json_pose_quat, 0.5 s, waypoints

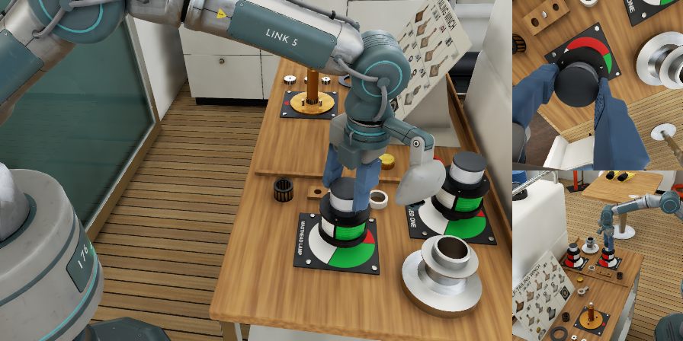R 707 -158 136, 0 -1 -100, 42 -91 0, 55. Camera 473 -624 634, 10 76 -64, 98 -19 -7
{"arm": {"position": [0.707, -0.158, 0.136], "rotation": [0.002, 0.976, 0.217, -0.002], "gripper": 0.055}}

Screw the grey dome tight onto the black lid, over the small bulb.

{"arm": {"position": [0.695, -0.161, 0.135], "rotation": [0.002, 1.000, -0.015, -0.001], "gripper": 0.044}}
